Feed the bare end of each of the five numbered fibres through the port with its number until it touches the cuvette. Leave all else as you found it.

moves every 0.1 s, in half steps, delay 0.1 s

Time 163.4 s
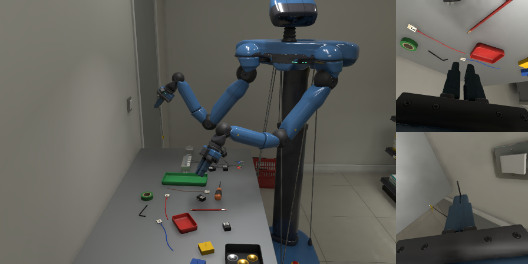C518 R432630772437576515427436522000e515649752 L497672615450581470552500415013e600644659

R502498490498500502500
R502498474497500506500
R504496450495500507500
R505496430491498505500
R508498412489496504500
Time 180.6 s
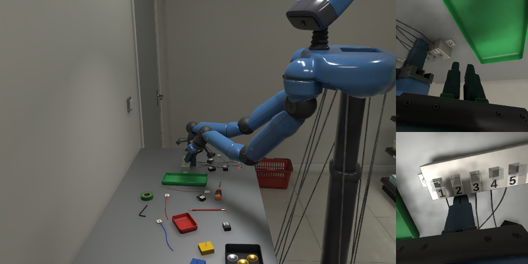C518 R490707722501600501506499600001e561636689 L482687694457581540433500426013e555644606

hold
hold
hold
hold
hold
hold
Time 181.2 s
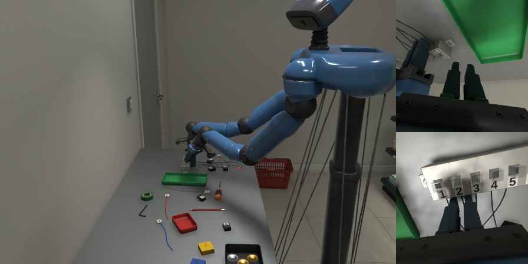C518 R490707722501600501506499600013e561636689 L482687694457581540433500426013e555644606

R502500500
hold
hold
R502498500
hold
hold
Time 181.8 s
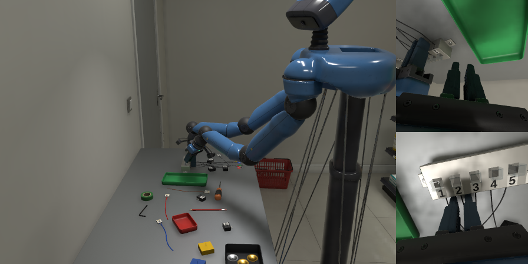C518 R490707722501600501506499600013e562636689 L482687694457581540433500426013e555644606

R500500502500492502500
R499502504500486500500
R499502504500490500500
R500498500500496500500
hold
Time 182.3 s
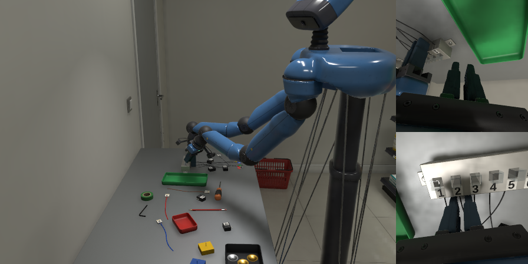C518 R490707722500600500499500600013e562636689 L482687694457581540433500426013e555644606

hold
R500500500500500500497
hold
hold
hold
R502498500500500500497
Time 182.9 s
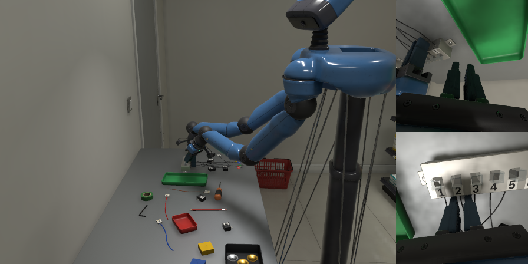C518 R490707722500600500499500600010e562636689 L482687694457581540433500426013e555644606

hold
R500500500500500500497
hold
hold
hold
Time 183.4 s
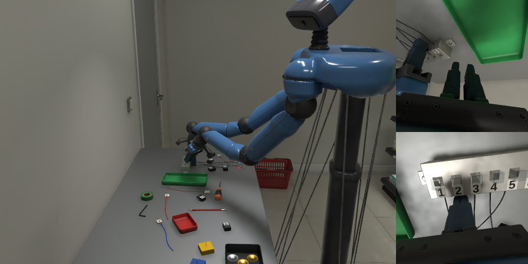C518 R490707722500600500499500600000e562636689 L482687694457581540433500426013e555644606

hold
R498498500
hold
R496500501
hold
R498498500
hold
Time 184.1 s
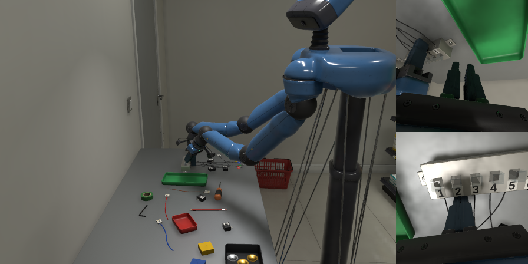C518 R490707722501600500499500600000e561635690 L482687694457581540433500426013e555644606

hold
R496498501
hold
hold
hold
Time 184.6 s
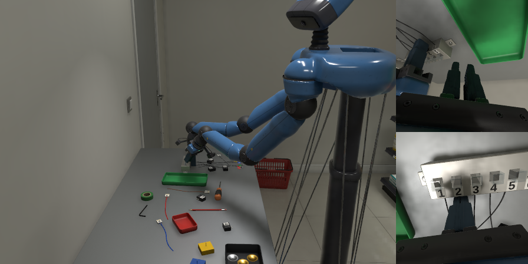C518 R490707722501600500499500600000e561635690 L482687694457581540433500426013e555644606

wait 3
R496500499500500502513
hold
hold
R496498501
hold
R500500500
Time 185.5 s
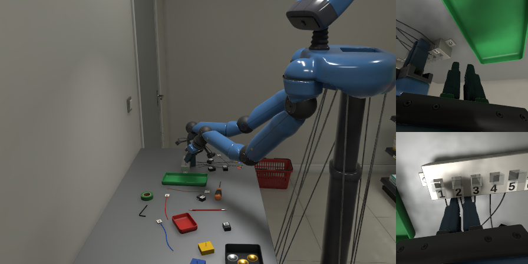C518 R489707722500600500498500600014e560634690 L482687694457581540433500426013e555644606

hold
hold
hold
hold
hold
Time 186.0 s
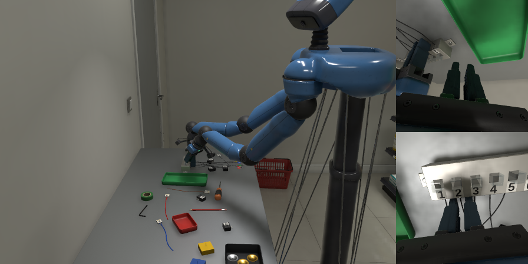C518 R489707722500600500499500600014e561635690 L482687694457581540433500426013e555644606

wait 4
R500494498 L500494498500500500503
R500488498 L503488494500500500513
R502474500 L504482488
R506460499500500500503 L505474483500500500525
R514444498 L505466481
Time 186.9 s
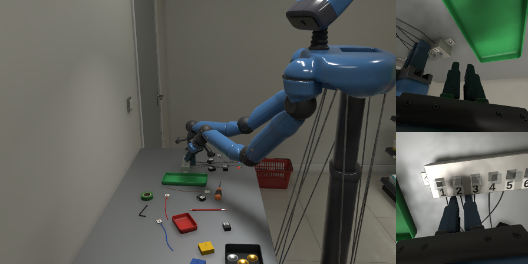C518 R489703722500600500499500600014e562636689 L482684692457581540433500426013e556645605

R525434498500500500515 L507464479500500500534
R536432500 L505466479
R547434499502500502531 L505472483500500500537
R549444497505500509500 L504480488
R545456499506500513508 L503488492
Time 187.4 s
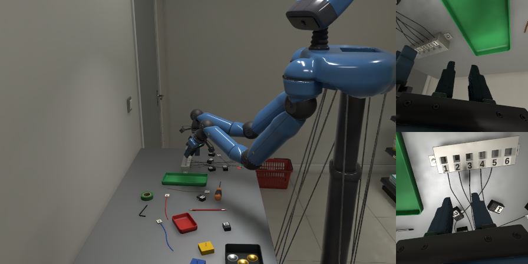C518 R498686722497600502499498600045e571646687 L484675687457581540433501426041e557648602

R534470501506500513500 L501494496
R522482501507500509500
R508492499503500505500
L500500500
R500500500
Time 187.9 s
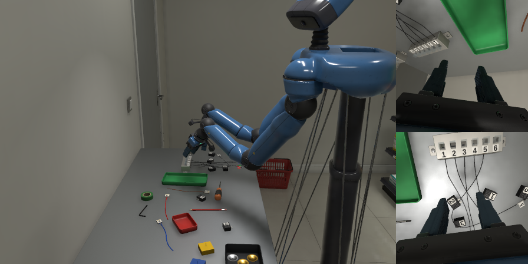C518 R505680722488599507499493600050e578651684 L484674686457581540433501426050e557648602

hold
hold
hold
hold
hold
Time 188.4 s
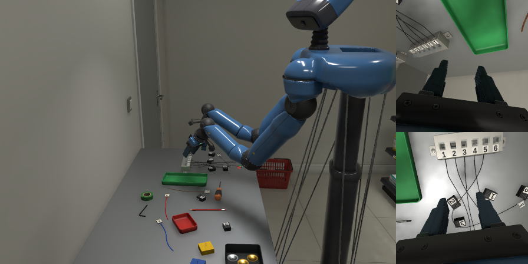C518 R505680722488599506499494600050e578651684 L484674686457581540433501426050e557648602

hold
hold
hold
hold
hold
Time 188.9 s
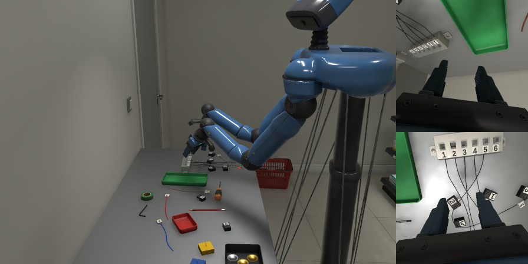C518 R505680722488599506499494600050e578651684 L484674686457581540433501426050e557648602

hold
hold
hold
hold
hold
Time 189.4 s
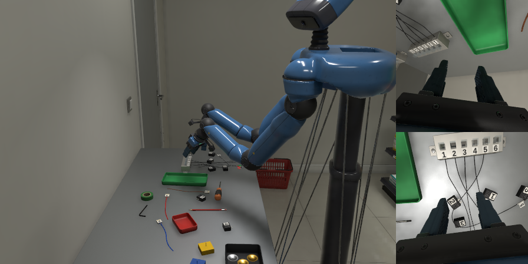C518 R505680722488599506499494600050e578651684 L484674686457581540433501426050e557648602

done
